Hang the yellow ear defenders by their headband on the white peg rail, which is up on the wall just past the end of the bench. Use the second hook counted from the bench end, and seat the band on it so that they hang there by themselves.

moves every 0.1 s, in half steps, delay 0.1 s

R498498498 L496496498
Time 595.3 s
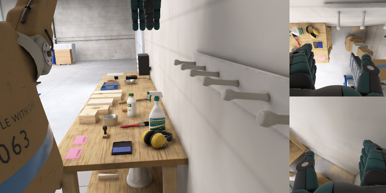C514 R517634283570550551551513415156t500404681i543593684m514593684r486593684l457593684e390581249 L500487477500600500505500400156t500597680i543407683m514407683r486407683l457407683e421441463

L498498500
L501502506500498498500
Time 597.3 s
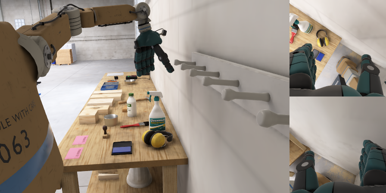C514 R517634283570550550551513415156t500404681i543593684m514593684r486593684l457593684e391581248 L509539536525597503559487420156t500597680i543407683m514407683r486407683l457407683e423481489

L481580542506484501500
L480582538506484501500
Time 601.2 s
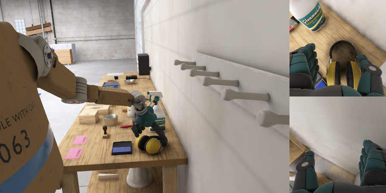C514 R517634283570550550551513415156t500404681i543593684m514593684r486593684l457593684e391581248 L502631562527587541574508433141t500583683i543417685m514417685r486417685l457417685e425548482

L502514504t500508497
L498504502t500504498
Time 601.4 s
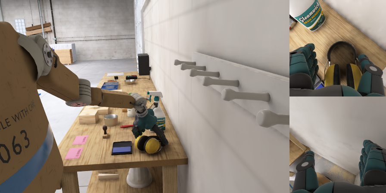C514 R517634283570550550551513415156t500404681i543593684m514593684r486593684l457593684e391581248 L503635563527587541574509433148t500588681i543414684m514414684r486414684l457414684e428550481

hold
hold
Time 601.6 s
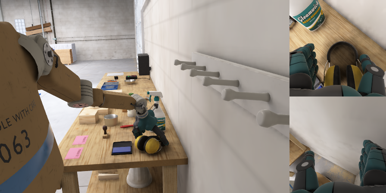C514 R517634283570550550551513415156t500404681i543593684m514593684r486593684l457593684e390581248 L503636564527587542574509434152t500591680i543414684m514414684r486414684l457414684e430551481

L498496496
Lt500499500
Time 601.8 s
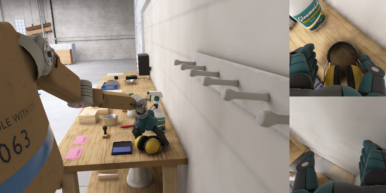C514 R517634283570550550551513415156t500404681i543593684m514593684r486593684l457593684e390581248 L503636564527587542574509434152t500592680i543414684m514414684r486414684l457414684e429551480

L497494494502498500500
L496488485502496500500t500499501
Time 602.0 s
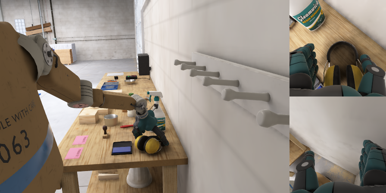C514 R517634283570550550551513415156t500404681i543593684m514593684r486593684l457593684e390581248 L503636564527587542574509434152t500591680i543414684m514414684r486414684l457414684e430551480

L491484473502494502500t500499501
L486484462502490504500
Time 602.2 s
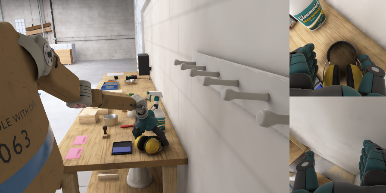C514 R517634283570550550551513415156t500404681i543593684m514593684r486593684l457593684e391581248 L503636563526587543575510435151t500591680i543414684m514414684r486414684l457414684e428551481

L479488455502490504500
L475494455502492502500
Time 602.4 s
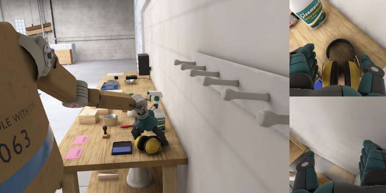C514 R517634283570550550551513415156t500404681i543593684m514593684r486593684l457593684e391581248 L501634559523587545578511438151t500590680i543414684m514414684r486414684l457414684e424551481

L470498458500492502500
L470502460500494502500
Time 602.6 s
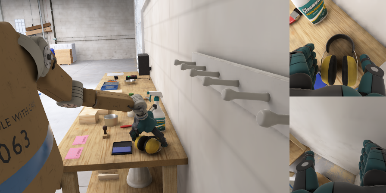C514 R517634283570550550551513415156t500404681i543593684m514593684r486593684l457593684e391581248 L499634554521586546579513441151t500590680i543414684m514414684r486414684l457414684e418551481

L475502469500496502500
L482500478
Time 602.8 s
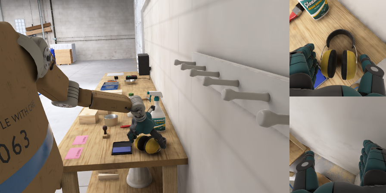C514 R517634283570550550551513415156t500404681i543593684m514593684r486593684l457593684e391581248 L496634550519586547581514443151t500590681i543414684m514414684r486414684l457414684e414550481

L491498487
hold
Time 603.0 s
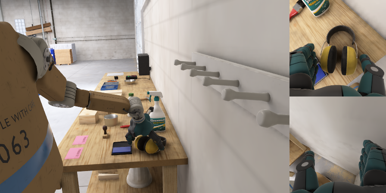C514 R517634283570550550551513415156t500404681i543593684m514593684r486593684l457593684e391581248 L494635548518586547581514444151t500590681i543414684m514414684r486414684l457414684e412550481

L496496498500498500500
hold
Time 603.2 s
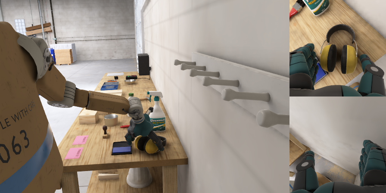C514 R517634283570550550551513415156t500404681i543593684m514593684r486593684l457593684e391581248 L494635547518586547581514444151t500590681i543414684m514414684r486414684l457414684e412550481

hold
Li500501500m500501500r500501500l500501500
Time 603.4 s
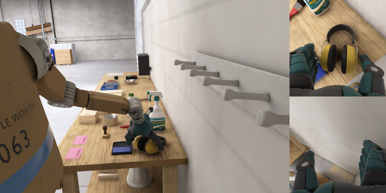C514 R517634283570550550551513415156t500404681i543593684m514593684r486593684l457593684e391581248 L493635547517586547582514444151t500590681i543414684m514414684r486414684l457414684e412550481

Lt500494500i500506500m500506500r500506500l500506500
Lt500489500i500512500m500512500r500512500l500512500
Lt500489500i500512500m500512500r500512500l500512500
Lt500489500i500511500m500511500r500511500l500511500
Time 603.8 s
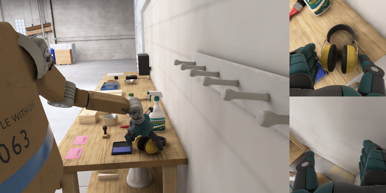C514 R517634283570550550551513415156t500404681i543593684m514593684r486593684l457593684e391581248 L493635547517586547582514444141t500586681i543419684m514419684r486419684l457419684e412550481

Lt500490500i500511500m500511500r500511500l500511500
Lt500499500i500511500m500511500r500511500l500511500
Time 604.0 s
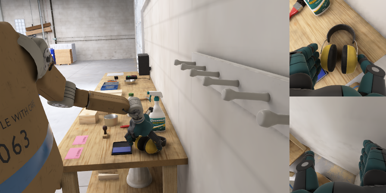C514 R517634283570550550551513415156t500404681i543593684m514593684r486593684l457593684e391581248 L493635547517586547582514444127t500580681i543427684m514427684r486427684l457427684e412550481

Li500499500m500499500r500499500l500499500
Lt500488502i500502501m500502501r500501501l500502501
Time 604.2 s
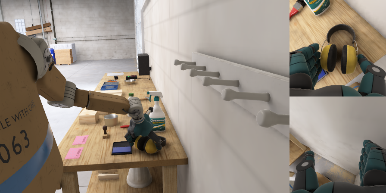C514 R517634283570550550551513415156t500404681i543593684m514593684r486593684l457593684e391581248 L493635547517586547582514444122t500579680i543431684m514431684r486431684l457431684e412550481

Lt500474503i500506501m500506501r500504501l500506501
Lt500468502i500511501m500511501r500510501l500511501
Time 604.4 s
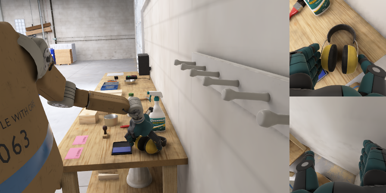C514 R517634283570550550551513415156t500404681i543593684m514593684r486593684l457593684e391581248 L494635547517586547582514444124t500580680i543430684m514430684r486430684l457430684e412550481

Lr500511501
Lt500471501i500512501m500512501r500513501l500512501
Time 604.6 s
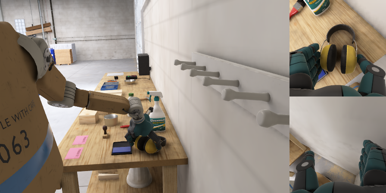C514 R517634283570550550551513415156t500404681i543593684m514593684r486593684l457593684e391581248 L494635547517586547582514444120t500575681i543430684m514430684r486430684l457430684e412550481

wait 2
L496492500498502498500
L496484500498506496500
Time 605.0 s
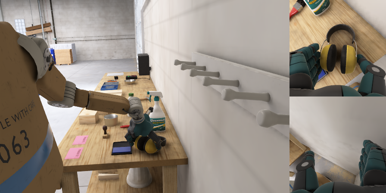C514 R517634283570550550551513415156t500404681i543593684m514593684r486593684l457593684e391581248 L494635547517586547582514444120t500575681i543430684m514430684r486430684l457430684e412550481

L494474499497510490500
L492462497496514485500
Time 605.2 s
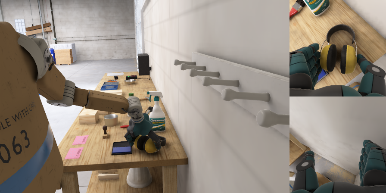C514 R517634283570550550551513415156t500404681i543593684m514593684r486593684l457593684e391581248 L493634547519587546581513443120t500575681i543430684m514430684r486430684l457430684e410549482

L491450491494518481500
L494444481495522477500
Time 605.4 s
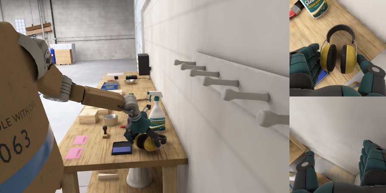C514 R517634283570550550551513415156t500404681i543593684m514593684r486593684l457593684e391581248 L493631547526586544578507438120t500575681i543430684m514430684r486430684l457430684e406543484

L497442472495524473500
L502444464493524471500
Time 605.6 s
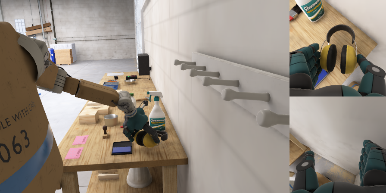C514 R517634283570550550551513415156t500404681i543593684m514593684r486593684l457593684e391581248 L492625546537584539573500432120t500575681i543430684m514430684r486430684l457430684e401534486

L503446458495522471500
L503452456497520472500
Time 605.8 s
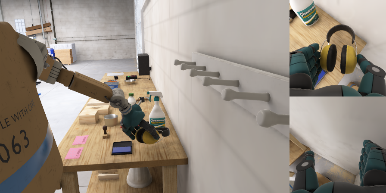C514 R517634283570550550551513415156t500404681i543593684m514593684r486593684l457593684e391581248 L493620542549580534566491426120t500575681i543430684m514430684r486430684l457430684e397524488

L503460454499520472500
L500466460501516474500
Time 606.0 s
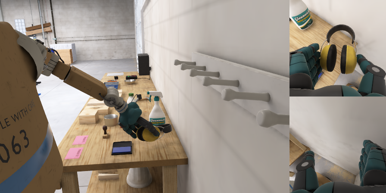C514 R517634283570550551551513415156t500404681i543593684m514593684r486593684l457593684e391581248 L494615537560575529559483421120t500575681i543430684m514430684r486430684l457430684e394516489

L497468459503514474500
L495466451503516470500
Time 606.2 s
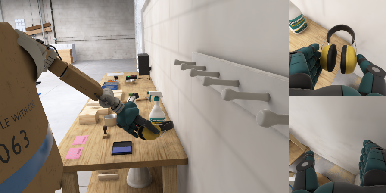C514 R517634283570550551551513415156t500404681i543593684m514593684r486593684l457593684e391581248 L494611534568568525552478417120t500575681i543430684m514430684r486430684l457430684e393512489

L492464443504518468500
L491466439506516468500
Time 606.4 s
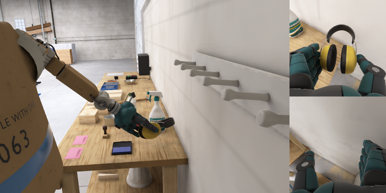C514 R517634283570550551552513415156t500404681i543593684m514593684r486593684l457593684e391581248 L494608529577560522544474414120t500575681i543430684m514430684r486430684l457430684e390511488

L489466436508514467500
L489464434508514465500
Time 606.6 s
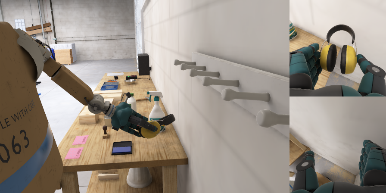C514 R517634283570550550551513415156t500404681i543593684m514593684r486593684l457593684e391581248 L494605523585550518536472411120t500575681i543430684m514430684r486430684l457430684e387511487

L490464428510512465500
L490464424510510465500
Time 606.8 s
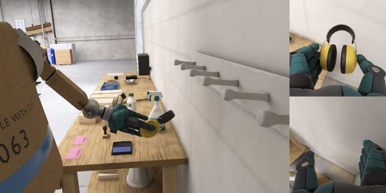C514 R517634283570550550551513415156t500404681i543593684m514593684r486593684l457593684e391581248 L493601516591538515527471408120t500575681i543430684m514430684r486430684l457430684e382514485

L493462423510508463500
L497460419510504463500
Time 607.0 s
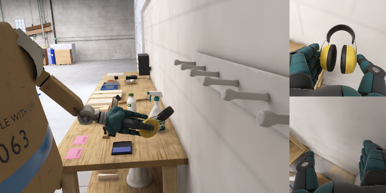C514 R517634283570550550551513415156t500404681i543593684m514593684r486593684l457593684e391582248 L492598508596525513520472406120t500575681i543430684m514430684r486430684l457430684e376519481

L502456414508502465500
L506452412508500465500
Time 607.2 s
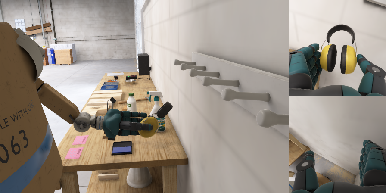C514 R517634283570550550551513415156t500404681i543593684m514593684r486593684l457593684e391582248 L492594499599511513515474405120t500575681i543430684m514430684r486430684l457430684e371527477

L508446410510498465500
L512440413510494465500
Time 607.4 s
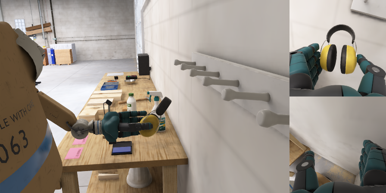C514 R517634283570550550551513415156t500404681i543593684m514593684r486593684l457593684e391582248 L493589490599498513512475404120t500575681i543430684m514430684r486430684l457430684e366535471

L514436415508492467500
L515432417508492469500
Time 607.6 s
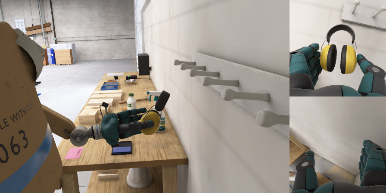C514 R517634283570550550551513415156t500404681i543593684m514593684r486593684l457593684e391582248 L494582480597484516512478403120t500575681i543430684m514430684r486430684l457430684e363544463

L517428419507494471500
L517426421509494473500
